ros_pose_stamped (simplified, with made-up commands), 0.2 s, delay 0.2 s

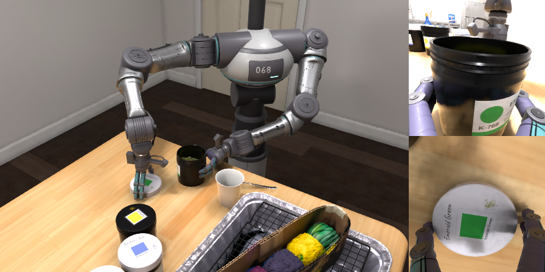R 344 -397 13, 0 0 -100, 92 -38 0, 83, tips 0 -52 95, 8 52 95, -8 52 95. L 323 -262 41, 41 -91 -7, -91 -41 0, 71, tips 0 41 97, 8 -42 97, -8 -42 97. Camera 1142 -382 660, -83 15 -53, 18 98 0
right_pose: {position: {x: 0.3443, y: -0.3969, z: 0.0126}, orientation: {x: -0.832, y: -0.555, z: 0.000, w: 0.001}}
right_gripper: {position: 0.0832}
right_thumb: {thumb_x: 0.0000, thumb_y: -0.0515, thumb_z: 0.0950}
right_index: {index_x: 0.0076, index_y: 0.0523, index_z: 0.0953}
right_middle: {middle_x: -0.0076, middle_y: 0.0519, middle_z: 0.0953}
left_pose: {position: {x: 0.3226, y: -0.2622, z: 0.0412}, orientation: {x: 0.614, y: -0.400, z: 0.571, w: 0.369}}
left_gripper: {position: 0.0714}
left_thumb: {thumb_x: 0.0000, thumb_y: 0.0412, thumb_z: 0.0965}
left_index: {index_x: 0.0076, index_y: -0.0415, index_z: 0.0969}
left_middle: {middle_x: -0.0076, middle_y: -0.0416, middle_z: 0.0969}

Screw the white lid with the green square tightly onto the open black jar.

right_gripper: {position: 0.0669}
right_thumb: {thumb_x: 0.0000, thumb_y: -0.0422, thumb_z: 0.0977}
right_index: {index_x: 0.0076, index_y: 0.0391, index_z: 0.0983}
right_middle: {middle_x: -0.0076, middle_y: 0.0399, middle_z: 0.0983}
left_pose: {position: {x: 0.3226, y: -0.2622, z: 0.0411}, orientation: {x: 0.615, y: -0.400, z: 0.571, w: 0.369}}
left_gripper: {position: 0.0570}
left_thumb: {thumb_x: 0.0000, thumb_y: 0.0003, thumb_z: 0.0901}
left_index: {index_x: 0.0076, index_y: -0.0073, index_z: 0.0939}
left_middle: {middle_x: -0.0076, middle_y: -0.0074, middle_z: 0.0939}
